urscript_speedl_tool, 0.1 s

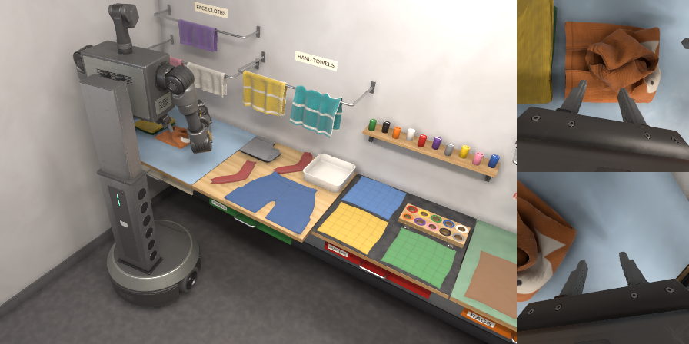R -281 1270 2093, 15 94 29, 91 -25 33, 55. L -502 1249 2094, 24 94 25, 73 0 -68, 55. Base. Camera 2112, 2 60 80, 100 -3 0

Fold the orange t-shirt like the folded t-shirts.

speedl(in_tool([0.003, -0.001, 0.005, 0.07, -0.04, -0.65]), a=5) # right
rq_move(126) # right
speedl(in_tool([0.000, 0.000, 0.000, 0.00, 0.00, 0.00]), a=5) # left
rq_move(128) # left
set_base([0.000, 0.000, 0.00])
